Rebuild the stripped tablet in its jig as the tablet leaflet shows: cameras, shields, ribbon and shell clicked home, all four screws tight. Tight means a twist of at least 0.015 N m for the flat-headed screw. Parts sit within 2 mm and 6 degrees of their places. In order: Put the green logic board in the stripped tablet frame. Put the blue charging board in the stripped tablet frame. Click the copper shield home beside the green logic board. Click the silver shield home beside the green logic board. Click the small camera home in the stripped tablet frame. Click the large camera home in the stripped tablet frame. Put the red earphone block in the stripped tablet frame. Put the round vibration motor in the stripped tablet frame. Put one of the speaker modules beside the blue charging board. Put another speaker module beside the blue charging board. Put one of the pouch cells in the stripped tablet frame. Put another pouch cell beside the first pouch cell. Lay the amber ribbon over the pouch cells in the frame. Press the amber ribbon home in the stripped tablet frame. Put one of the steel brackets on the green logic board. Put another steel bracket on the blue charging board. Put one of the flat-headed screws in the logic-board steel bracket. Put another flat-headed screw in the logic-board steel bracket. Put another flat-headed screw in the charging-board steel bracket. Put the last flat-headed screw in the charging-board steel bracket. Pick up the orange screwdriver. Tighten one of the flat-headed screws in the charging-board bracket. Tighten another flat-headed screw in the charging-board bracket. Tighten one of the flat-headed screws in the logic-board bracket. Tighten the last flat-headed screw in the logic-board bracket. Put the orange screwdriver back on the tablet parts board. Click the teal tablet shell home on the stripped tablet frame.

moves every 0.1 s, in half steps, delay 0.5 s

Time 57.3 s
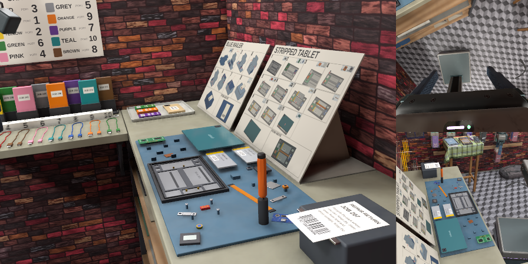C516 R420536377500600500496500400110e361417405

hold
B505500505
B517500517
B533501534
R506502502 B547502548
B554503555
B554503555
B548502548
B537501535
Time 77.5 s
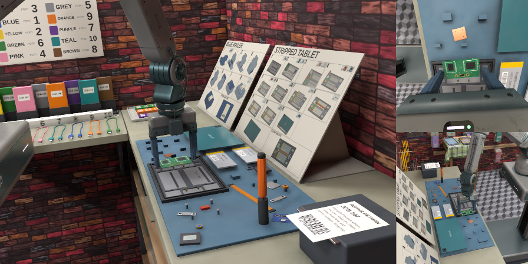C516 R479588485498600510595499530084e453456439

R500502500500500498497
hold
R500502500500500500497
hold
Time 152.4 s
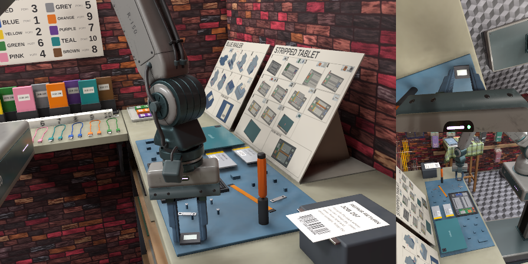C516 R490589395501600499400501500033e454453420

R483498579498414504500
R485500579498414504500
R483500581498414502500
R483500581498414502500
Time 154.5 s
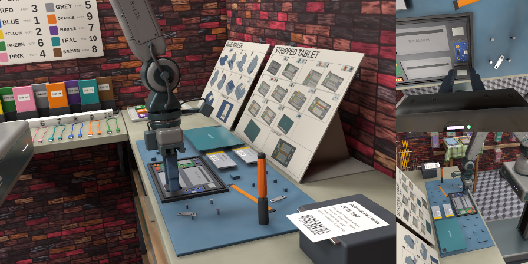C516 R480586440502600493526493404033e445445440

R500500500500500500505
hold
hold
hold
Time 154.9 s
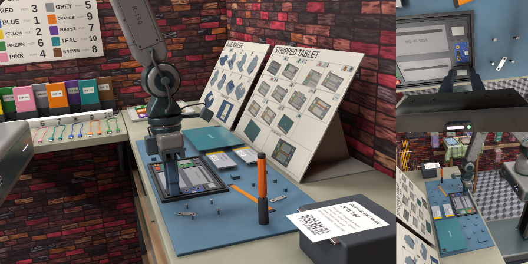C516 R481588440502600493526493404033e446447440

R500484500500498500500
R502468504500490500500
R516456526502464500500
R534454551502436500518
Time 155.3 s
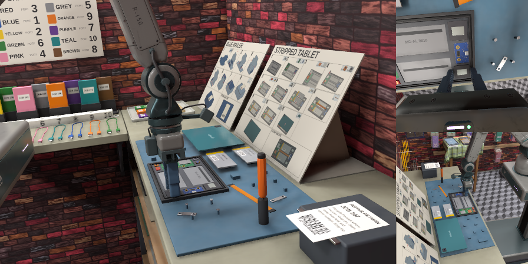C516 R481588440502600493526493404038e446447440

R549468575502418502500
R558488588502414502500
R562500592504412504500
R562500592504412504500
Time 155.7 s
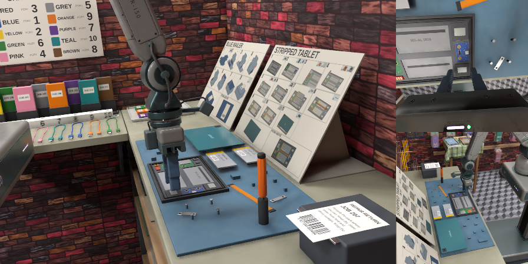C516 R482583442502600494537494407038e443444439

R560500592502414502500
R558502590502416502500
R551510579502426502500
R541518560502440502500
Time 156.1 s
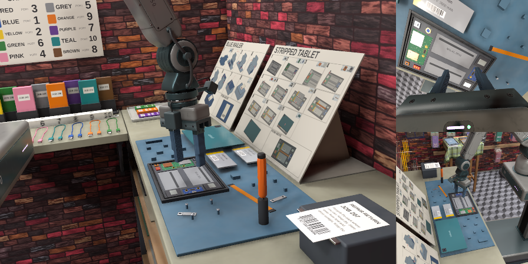C516 R493579460502600498584497446056e446447438

R521524534500458502500
R507522513500474500500
R500514502500488498500
R500504498
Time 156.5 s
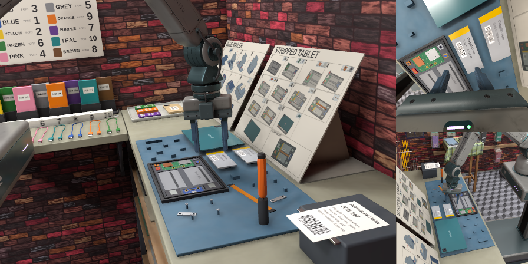C516 R504579476501600500600499497056e453455438

R500500500502500500500
hold
R500500500500500500500
hold
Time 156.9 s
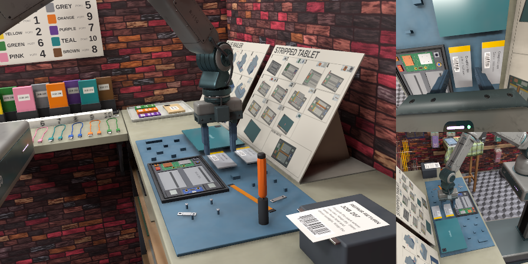C516 R508584482500600500597501525056e459464440

R500500500
R500510498
R500518498
R500518500
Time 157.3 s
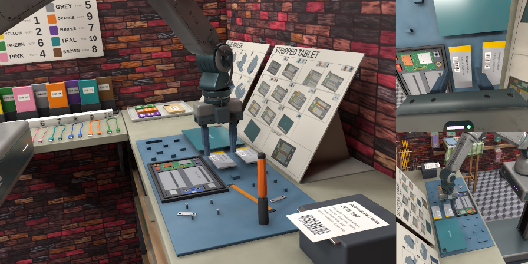C516 R508584482499600500597500525056e459465439

R500514500
R500508498
R500504498
hold
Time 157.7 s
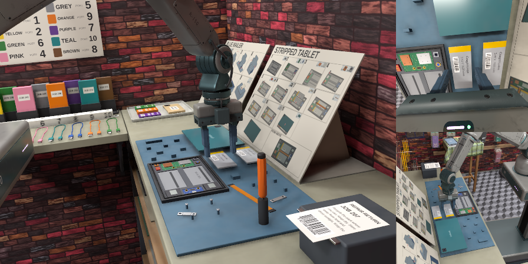C516 R508586482500600500597500525056e460466440

R500500500500500500488
hold
hold
hold
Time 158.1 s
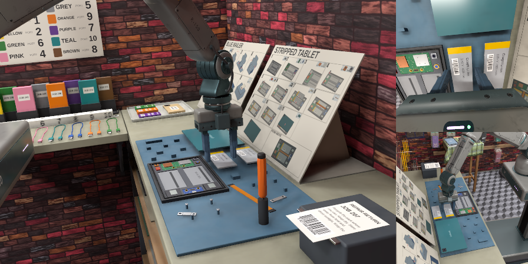C516 R508588482500600500597500525056e460467440

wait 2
R498488498
R495478493
R478474474500500498500
R462480452
R453488438500500498500
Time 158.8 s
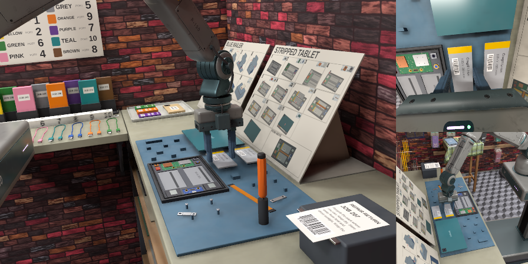C516 R508588482500600500597500525047e460467440

R452496435500500498500
R455504444500500498500
R462506454500500498500
R477510470
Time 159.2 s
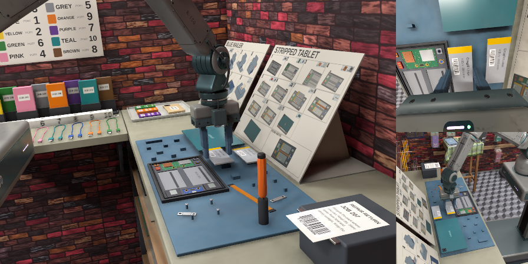C516 R504583477501600500597499525047e457460437

R489514487
R498510498
hold
hold
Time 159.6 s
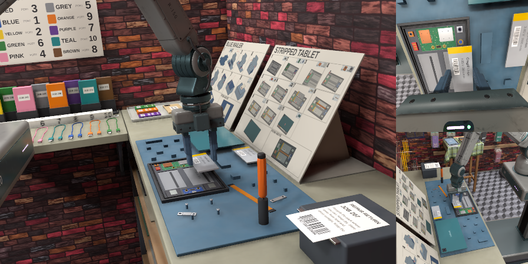C516 R495583465503600501597497525047e453453432

hold
R500508500
R500514500
R500514500
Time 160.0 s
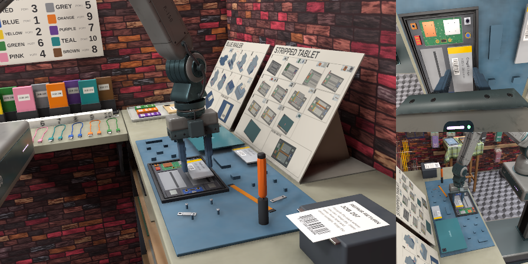C516 R494585463503600500597497525047e453453432

R500508500
hold
R500502500
hold
R500500500500500498510
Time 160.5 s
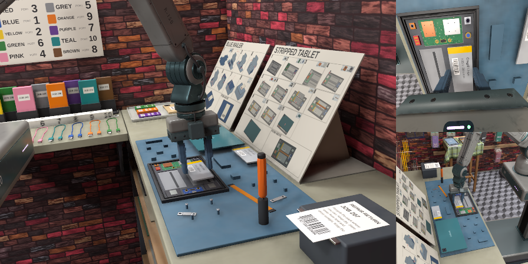C516 R493587463503600500597497525047e454455432

R500500500500500498505
hold
hold
hold
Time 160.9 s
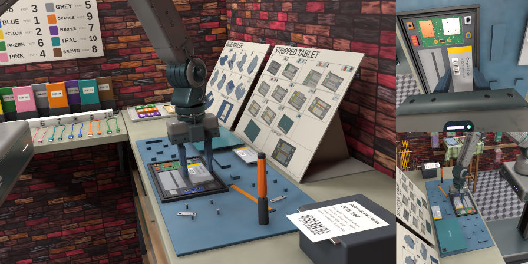C516 R493588463503600500597497525047e454455433

hold
R500484500
R504468504
R526458520500500502500
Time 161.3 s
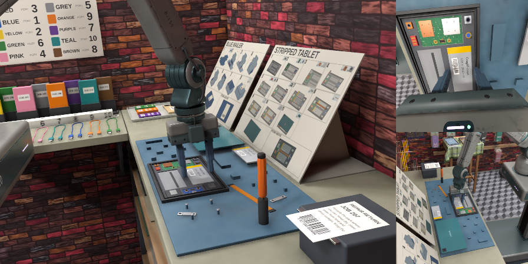C516 R494588463504600500597496525052e454455433

R555460539500500504504
R577476555
R585492562500500502500
R588500566500500502500
R587502564
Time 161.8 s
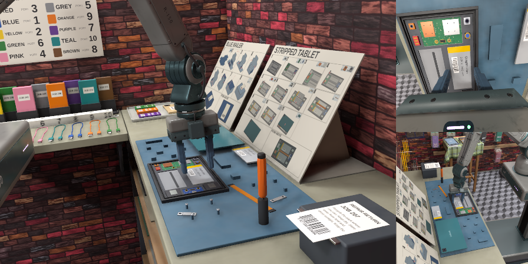C516 R494584464503600500597497525052e453453432

R575506557500500502500
R560512546
R536518525
R515520509
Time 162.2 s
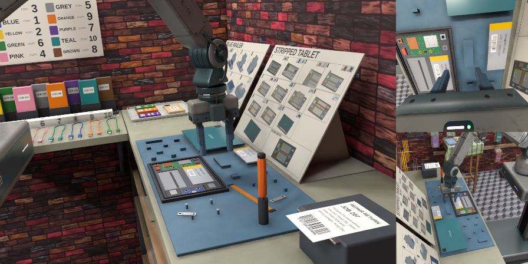C516 R510580476501600500597499525056e459463436

R504512500
hold
R500500500
hold
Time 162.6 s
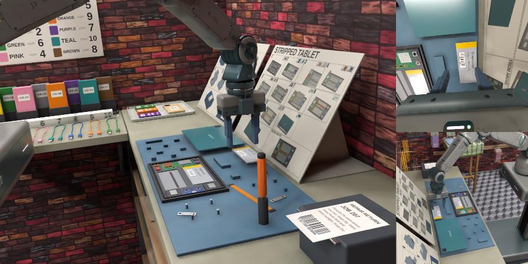C516 R524581486499600500597501525056e464475442

R500502500
R500510500
R500518498
R500518498
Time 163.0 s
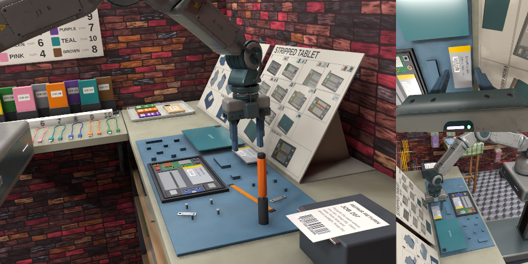C516 R526584487500600500597500525056e465479443

R500514500
hold
R500504500
hold
R500500500500500500488
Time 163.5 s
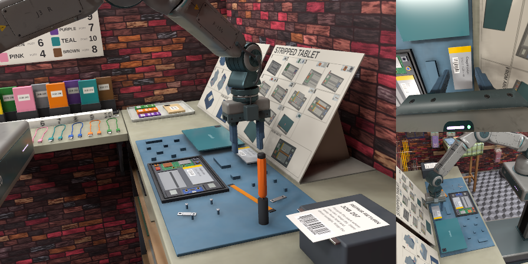C516 R526586487500600500597500525056e465480443

hold
hold
hold
hold
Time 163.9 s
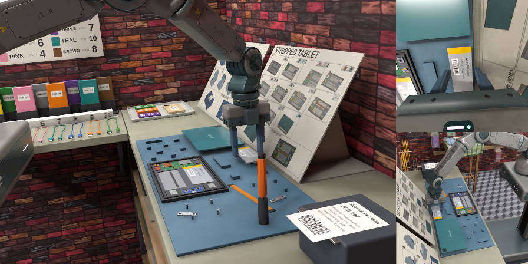C516 R526588487500600500597500525056e465481444

hold
R498486500
R494472495
R473462484
R449466469500500502500
R430476457
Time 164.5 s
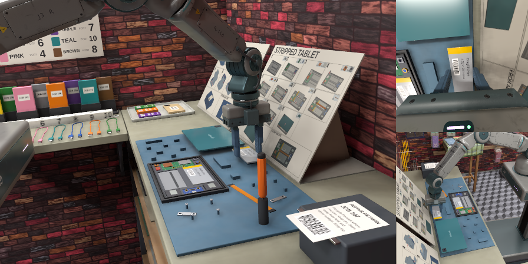C516 R526588487500600500597500525047e465481444

R418490452500500504500
R416498450
R416498452
R414498450498500502500
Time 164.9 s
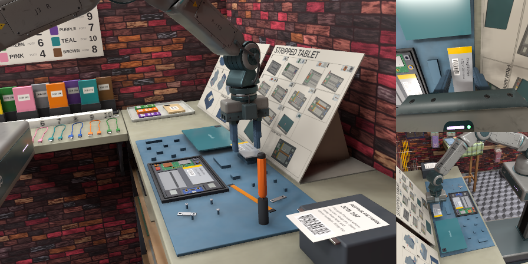C516 R522582485500600500597500525047e462472440

R414500450
R416502450500500504500
R420504453
R431512460
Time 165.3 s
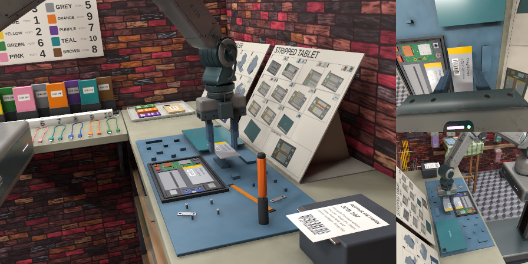C516 R505580475499600500597501525047e456458434

R448520471
R471524485498500502500
R490522495
hold
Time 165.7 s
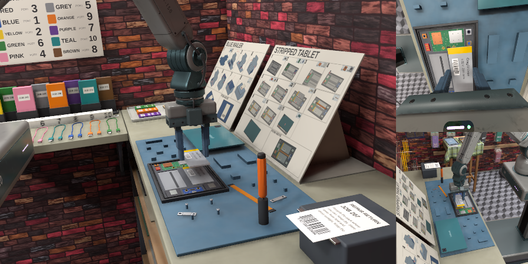C516 R488580465497600500597503525047e449448430

R500504498
R500500498
hold
hold
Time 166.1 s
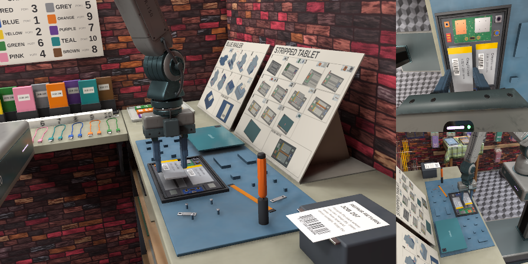C516 R478584460497600499597504525047e449448431

hold
R500506500
R500514500
R500514500
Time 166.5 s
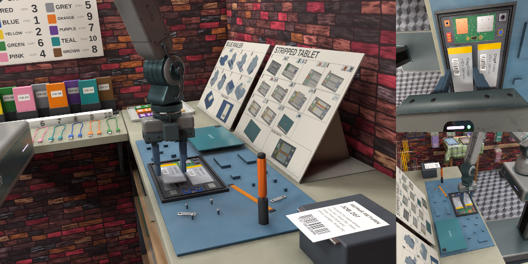C516 R478585460497600499597504525047e449448432

R500508500
R500504500
hold
hold
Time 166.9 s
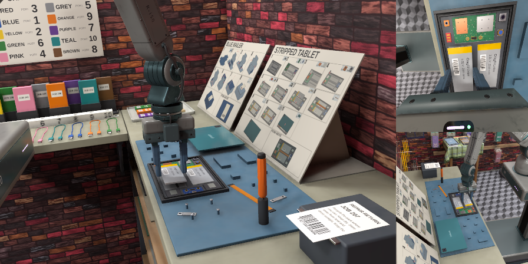C516 R478587460496600499597504525047e450450432

R500500502500500500510
R498500500500500500505
hold
R500500500
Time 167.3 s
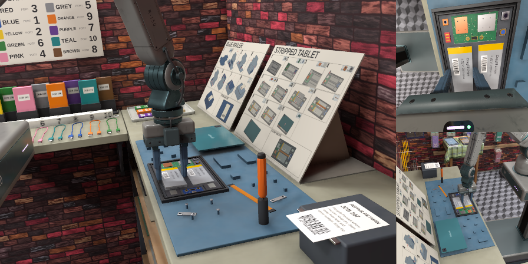C516 R479588460497600499597504525047e451450432

hold
hold
hold
R500484500
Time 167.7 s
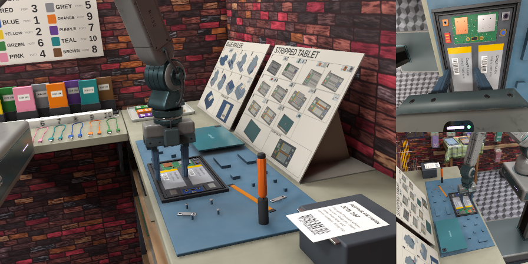C516 R478588460497600499597504525052e451450433

R506468497500498500500
R534460479502494500500
R566466460502488498466
R591480448500486498500
R597492445500484498500
R600500443500484498500
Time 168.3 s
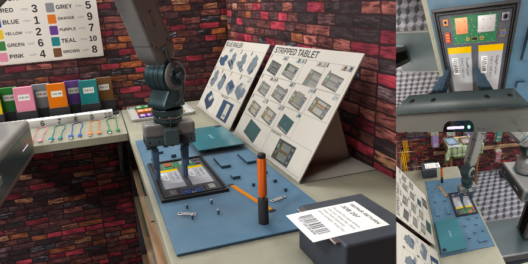C516 R479586460497600499597504525052e449448431

R600502443500486498500
R587508452500488498500
R568514462502490498500
R540520476500492498500
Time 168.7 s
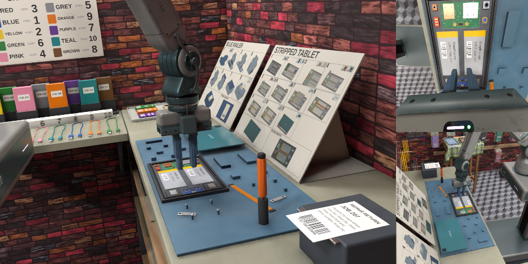C516 R493580452497600499594503533018e453451419

R517520489500494498500
R502514500
R500504500500500498500
R500500500
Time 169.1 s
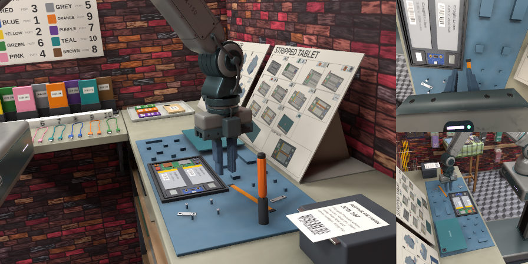C516 R512581440498600500590502543018e459460411

hold
hold
R500508500
R500516500
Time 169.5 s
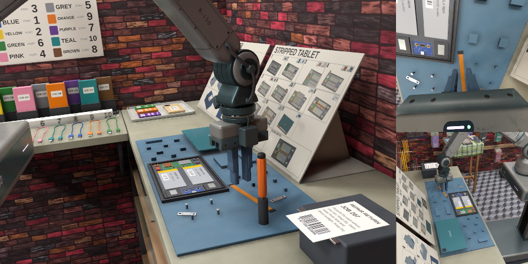C516 R516585438499600500589501546018e460463410

R500522500
R500522500
R500518500
R500512500
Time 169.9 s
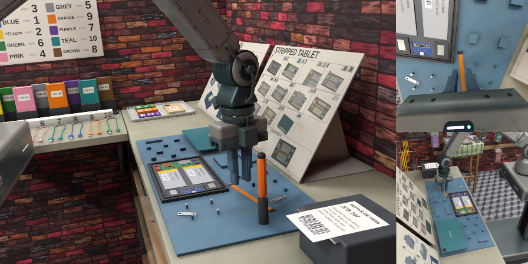C516 R516585438499600500589501546018e460463410

R500506500
hold
hold
R500500500500500500497
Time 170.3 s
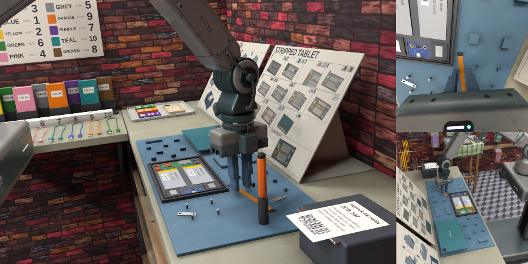C516 R516589438499600500589501546018e462466411

hold
R500502500500500500497
hold
R498500500500500500497
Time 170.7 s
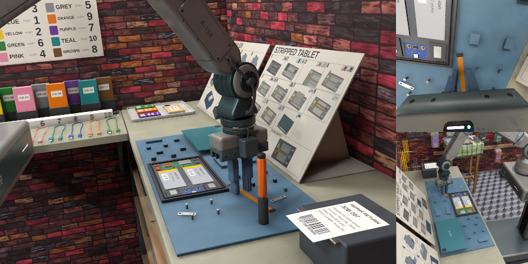C516 R516590438500600500589500546018e462466411

hold
R500500500500500500497
hold
hold
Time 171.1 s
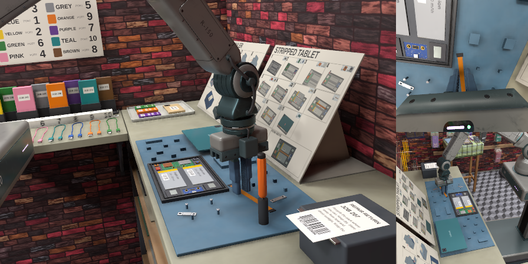C516 R516590438500600500589500546013e462466411

hold
R500488500
R498472502
R480458516500504500500
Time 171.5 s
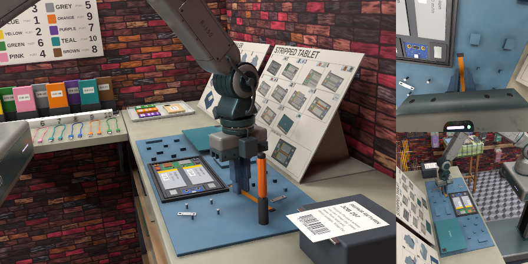C516 R516590438500600500589500546009e462466411

R463454535500508500500
R445468553500512500500
R434486564500512500500
R430498566500512500500
R430500566500512500500
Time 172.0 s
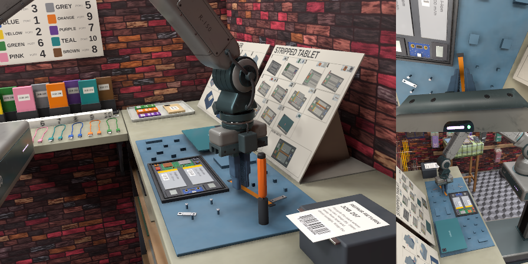C516 R514585439500600500589500545009e460462411

R430500566500514502500
R432502566500512502500
R441508555500510500500
R452516542500508500500
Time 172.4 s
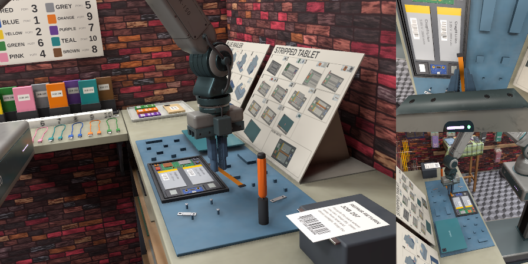C516 R502581452500600500593500537009e455454420

R474518526500506502500
R491520509500504502500
R500512502
hold
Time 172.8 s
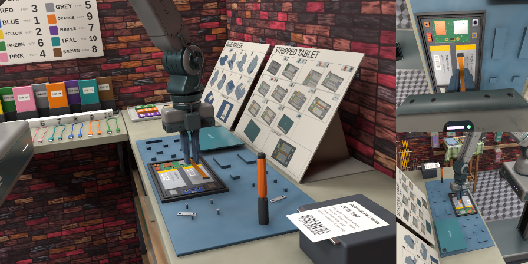C516 R489581464500600500596500530009e451450429

hold
R500500498
hold
hold
